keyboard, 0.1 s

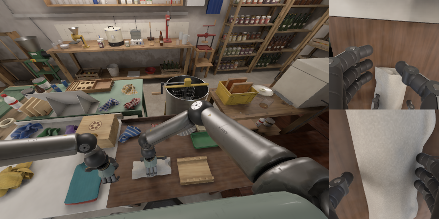R -84 788 237, 0 100 1, 13 1 -99, 94, tips 0 -57 145, 23 54 147, 0 55 147, -23 55 147. L -284 700 168, 0 100 0, -11 0 99, 33, tips 0 26 145, 23 -25 147, 0 -25 147, -23 -25 147. Base. Camera 818, 0 73 69, 100 0 0

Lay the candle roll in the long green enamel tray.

R> f2
